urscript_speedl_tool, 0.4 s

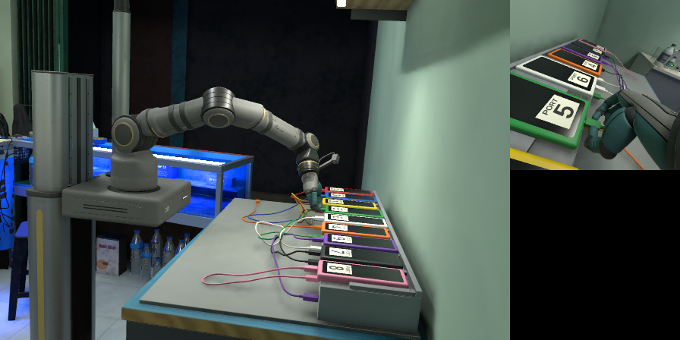R 204 326 1276, 37 92 -13, -37 2 -93, 3, tips 11 28 90, 15 50 93, 5 38 53. Base. Camera 1250, 1 17 99, 100 -6 0

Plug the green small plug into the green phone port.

speedl(in_tool([-0.015, 0.003, -0.004, 0.07, 0.11, -0.18]), a=5)
rq_move(225)
set_thumb([0.003, -0.007, 0.000])
set_index([0.000, 0.014, -0.002])
set_middle([0.000, -0.002, 0.011])
set_base([0.000, 0.000, 0.000])
